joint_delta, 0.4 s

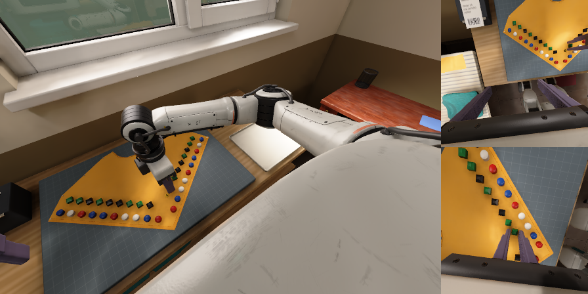R joints 69 24 -79 97 -109 94 -19, 438 -69 836, 0 0 -100, -100 0 0, 22. L joints 104 59 -81 126 -71 102 -110, 340 230 1040, 0 0 -100, 0 -100 0, 128. Torso joints 356. Base. Camera 132 -47 1322, 52 -39 -76, -60 -80 0

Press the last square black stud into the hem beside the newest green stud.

R518545522549529525509506 L500500500500500500501500 B500500500
